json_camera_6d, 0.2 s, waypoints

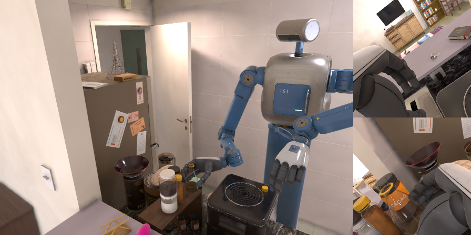R 78 328 1255, -60 60 -53, -76 -22 62, 80, tips 22 15 177, 30 117 178, 5 117 178, -17 117 172, -39 119 155. L 422 283 974, -17 97 17, 63 -3 78, 47, tips 21 -32 177, 34 -100 178, 9 -100 178, -14 -57 94, -30 -56 84. Camera 1957, -3 -94 -34
{"right": {"position": [0.078, 0.328, 1.255], "rotation": [-0.253, -0.771, -0.584, -0.758, -0.217, 0.615], "gripper": 0.080, "thumb": [0.022, 0.015, 0.177], "index": [0.030, 0.117, 0.178], "middle": [0.005, 0.117, 0.178], "ring": [-0.017, 0.117, 0.172], "little": [-0.039, 0.119, 0.155]}, "left": {"position": [0.422, 0.283, 0.974], "rotation": [-0.761, -0.239, 0.604, 0.627, -0.027, 0.779], "gripper": 0.047, "thumb": [0.021, -0.032, 0.177], "index": [0.034, -0.100, 0.178], "middle": [0.009, -0.100, 0.178], "ring": [-0.014, -0.057, 0.094], "little": [-0.030, -0.056, 0.084]}}

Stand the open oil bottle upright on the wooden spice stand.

{"right": {"position": [0.089, 0.319, 1.267], "rotation": [-0.254, -0.770, -0.585, -0.755, -0.220, 0.617], "gripper": 0.082, "thumb": [0.022, 0.015, 0.177], "index": [0.030, 0.117, 0.178], "middle": [0.005, 0.118, 0.178], "ring": [-0.017, 0.118, 0.172], "little": [-0.039, 0.121, 0.155]}, "left": {"position": [0.422, 0.283, 0.975], "rotation": [-0.758, -0.236, 0.608, 0.632, -0.038, 0.774], "gripper": 0.047, "thumb": [0.021, -0.032, 0.177], "index": [0.034, -0.100, 0.178], "middle": [0.009, -0.101, 0.178], "ring": [-0.014, -0.058, 0.093], "little": [-0.030, -0.056, 0.084]}}
